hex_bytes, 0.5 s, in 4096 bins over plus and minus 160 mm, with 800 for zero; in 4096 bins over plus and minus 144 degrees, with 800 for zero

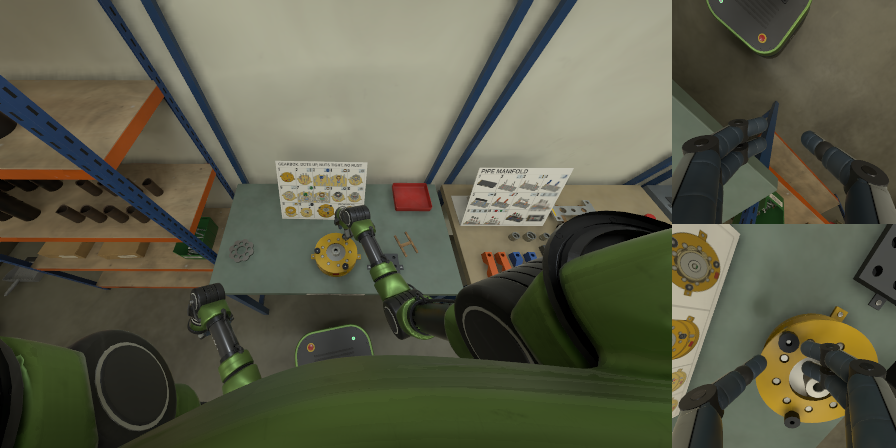R 34 885 469, 0 100 0, 53 0 -85, 35, tips 0 -26 145, 12 25 147, -12 25 147. L -424 901 88, 0 100 0, -70 0 -71, 35, tips 0 27 146, 12 -25 147, -12 -25 147. Base. Head -11 60. Camera 1828, 0 87 50, 100 0 0

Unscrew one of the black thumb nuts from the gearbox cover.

82E8469B0800800800B8F800800800800800800800800800800800800800800800BA0800800800800800800800800800800800800800800
